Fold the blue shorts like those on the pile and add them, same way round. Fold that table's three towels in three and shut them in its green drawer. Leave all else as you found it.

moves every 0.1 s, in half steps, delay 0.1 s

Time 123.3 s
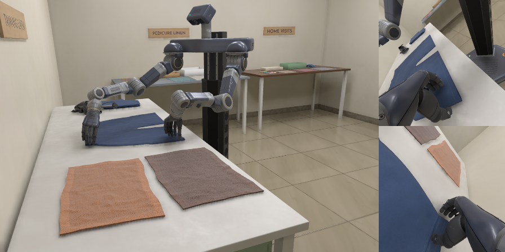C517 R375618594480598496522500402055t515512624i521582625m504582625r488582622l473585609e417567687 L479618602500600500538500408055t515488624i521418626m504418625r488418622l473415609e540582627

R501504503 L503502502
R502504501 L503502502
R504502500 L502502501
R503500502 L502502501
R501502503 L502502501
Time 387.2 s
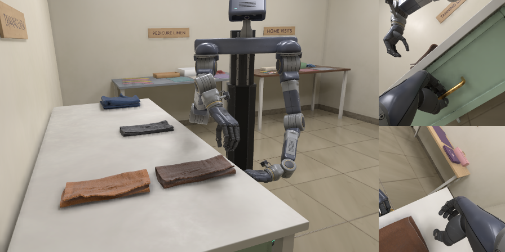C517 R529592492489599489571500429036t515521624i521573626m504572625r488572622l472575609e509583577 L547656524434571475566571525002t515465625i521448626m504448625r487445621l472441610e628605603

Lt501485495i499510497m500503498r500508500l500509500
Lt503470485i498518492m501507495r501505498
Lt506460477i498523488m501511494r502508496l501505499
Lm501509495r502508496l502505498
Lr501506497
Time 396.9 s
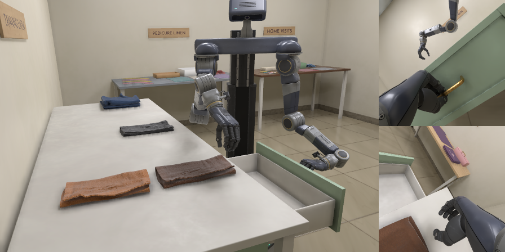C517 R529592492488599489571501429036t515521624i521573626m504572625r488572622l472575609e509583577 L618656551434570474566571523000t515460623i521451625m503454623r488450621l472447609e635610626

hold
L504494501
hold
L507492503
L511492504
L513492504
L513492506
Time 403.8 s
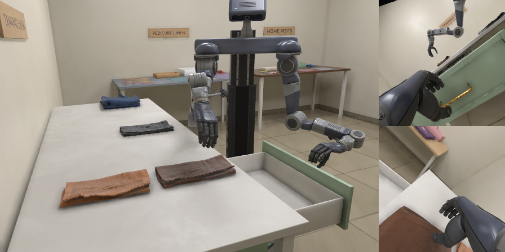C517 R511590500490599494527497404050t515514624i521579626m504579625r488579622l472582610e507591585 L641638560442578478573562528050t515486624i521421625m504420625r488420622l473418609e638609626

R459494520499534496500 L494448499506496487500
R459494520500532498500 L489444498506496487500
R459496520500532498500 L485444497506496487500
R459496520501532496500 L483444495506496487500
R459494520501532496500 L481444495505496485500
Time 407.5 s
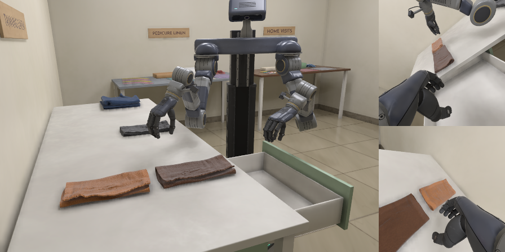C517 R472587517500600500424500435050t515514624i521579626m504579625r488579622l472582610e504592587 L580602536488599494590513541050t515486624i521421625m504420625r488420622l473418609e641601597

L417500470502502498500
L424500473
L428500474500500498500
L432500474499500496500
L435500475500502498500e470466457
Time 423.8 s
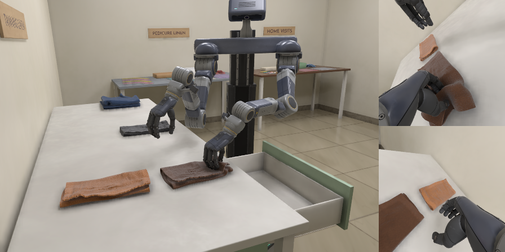C517 R472587517500600500424500435050t515514624i521579626m504579625r488579622l472582610e504592587 L520620513499600499593502535012t515467624i521439625m504440625r487445622l473444610e604576571

hold
Lm500512495r500501500
Lt506461479i500520492m500512495l500501500
Li500521491m500513495r500502500
L504510501t506461478l500502500
Lt506460478i499522491r500503500
Lt506460478m501513495
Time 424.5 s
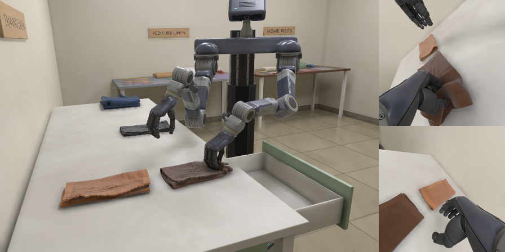C517 R472587517500600500424500435050t515514624i521579626m504579625r488579622l472582610e504592587 L520620513499600499594502535008t514464624i519441624m504442625r487445622l473444610e604576571

hold
Lm501513495l500501500
hold
Li503522491
Lt507459478
Lt507459477m501513494r501502499l500501500
hold
Lt508458477
Lr500502500
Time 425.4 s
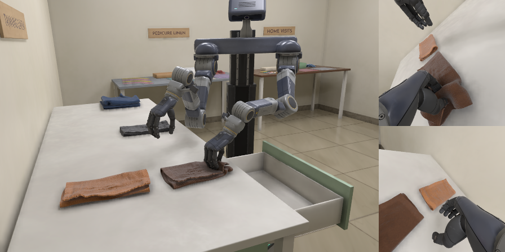C517 R472587517500600500424500435050t515514624i521579626m504579625r488579622l472582610e504592587 L520620513499600499594502535008t513465624i516442625m503443625r487447622l473446610e604576571

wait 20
L504498501500500500500
L507494503500500502500
L507484503501500504500
L507472503499498506500
L505464503497498509500
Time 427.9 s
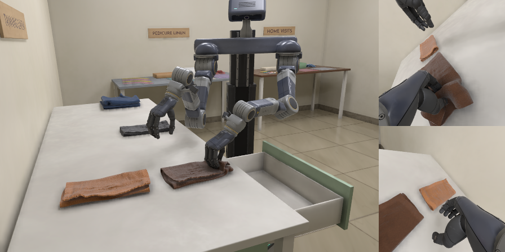C517 R472587517500600500424500435050t515514624i521579626m504579625r488579622l472582610e504592587 L521617513497600499594504535007t513465624i516441625m503443625r487446623l473446610e606577571

L505462503497500509500i503523490m501514494
L502462502497500509500
L502464502497500509500l500501500
L502464502497500507500r500503499
L504464501497500507500t505458477m502515493
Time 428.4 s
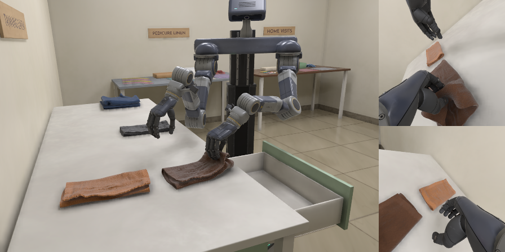C517 R472587517500600500424500435050t515514624i521579626m504579625r488579622l472582610e504592587 L521608513489599496593512535007t517464624i523441625m503443626r487447623l473447610e609578571

L502470502497500507500
L503480504499500504500
L503488504498500502500i496524489r501502499l500501500
hold
Li496525489
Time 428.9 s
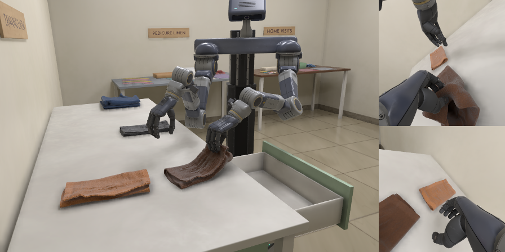C517 R472587517500600500424500435050t515514624i521579626m504579625r488579622l472582610e504592587 L521602513485599494592516535007t517463624i523441626m503442626r487448622l473448610e610578571

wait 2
Lt504458476
L502500502r500503500
L504504501
L505512503502498498500
L507520503503496493500
L509524503503494493500m502516493
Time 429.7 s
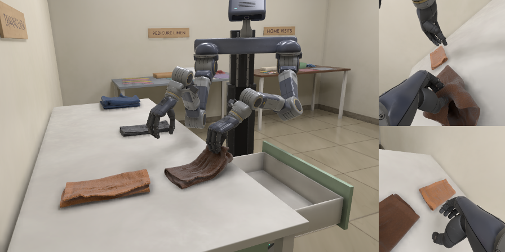C517 R472587517500600500424500435050t515514624i521579626m504579625r488579622l472582610e504592587 L521604513486599495592515536007t517464624i522441626m502443626r487449623l473448610e610579571

L509526503503494493500
L509528503503494491500t505457476
L509528503503494491500i497525489l500501500
L509526503503494491500
L507526503503494493500t505456475
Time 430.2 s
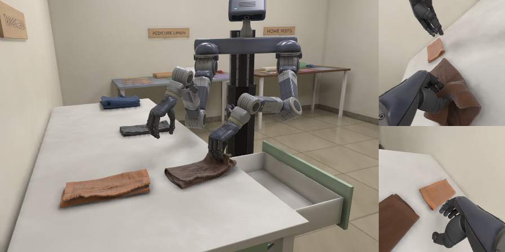C517 R472587517500600500424500435050t515514624i521579626m504579625r488579622l472582610e504592587 L524612513494600498591506541007t516465625i522442626m501444626r487449623l473448610e609580572

L507526503503496493500
L507522503503496493500r500502499
L506514501503496495500
L504508501
L502502502500500498500
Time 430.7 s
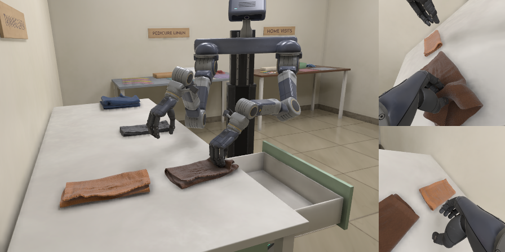C517 R472587517500600500424500435050t515514624i521579626m504579625r488579622l472582610e504592587 L525618513499600500589500545007t516465625i523443626m501445626r487450622l473449610e608580572

hold
hold
hold
L505500503t504460479i497520491m503511494r500499500l499498500
L507500505t501483493i498502498m502495499r500491500l497488502
L507500505t500513500i499482500m502479500r500474501l498476502
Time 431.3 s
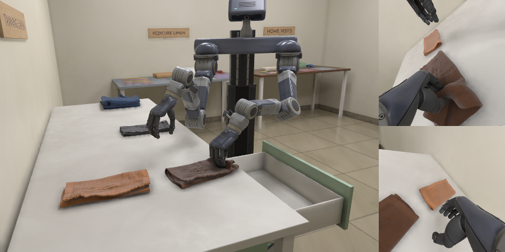C517 R472587517500600500424500435050t515514624i521579626m504579625r488579622l472582610e504592587 L525618514500600500589500545008t515465625i520441626m502443626r487447622l472446610e608580573

L507498505t500526500i501476499m501475499r500472500l499473500
L507498505t499530500i501476499m502477499r501480499
L507498503t500519499i501483498m502482498r501490498l501487498
L507500503t500505499i500495500m502491499r501494499l502493499
L505498505i500502501m500499501
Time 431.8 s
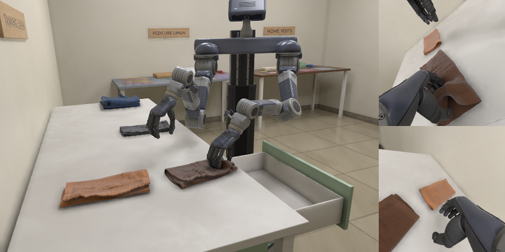C517 R472587517500600500424500435050t515514624i521579626m504579625r488579622l472582610e504592587 L527618514500600500589500545064t515492624i521413624m505412624r487418622l472416610e609581573

L505498505m499504501
L507498505
Li500501500
L507498503
L507498503m500501500
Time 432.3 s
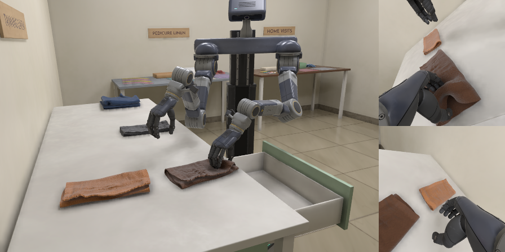C517 R472587517500600500424500435050t515514624i521579626m504579625r488579622l472582610e504592587 L528618515500600500589500545059t515490624i521416626m504416625r488416622l473414610e611582573

L507498505
L507498505
L507500505
L507500505
hold
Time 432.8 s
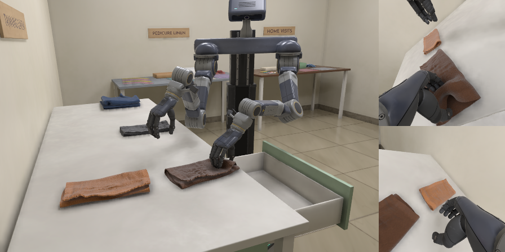C517 R472587517500600500424500435050t515514624i521579626m504579625r488579622l472582610e504592587 L529618516500600500589500545059t515490624i521416626m504416625r488416622l473414610e612583574

L505498503
hold
hold
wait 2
L507500505
L516500509
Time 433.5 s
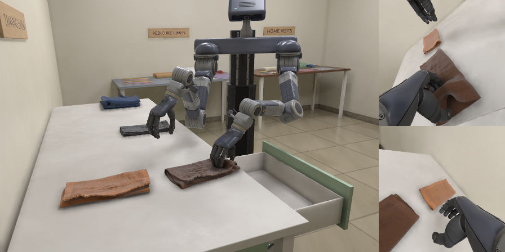C517 R472587517500600500424500435050t515514624i521579626m504579625r488579622l472582610e504592587 L530618516500600500589500545059t515490624i521416626m504416625r488416622l473414610e612583574

L525500512e523510504
L529500513500500502500
L531500517
L531500517
L531500517
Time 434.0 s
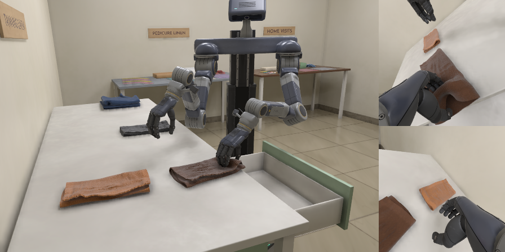C517 R472587517500600500424500435050t515514624i521579626m504579625r488579622l472582610e504592587 L536618519499600500589501545059t515490624i521416626m504416625r488416622l473414610e618587576

L531500515
L533500514i500501499
L533500514
L531500515
L529500515
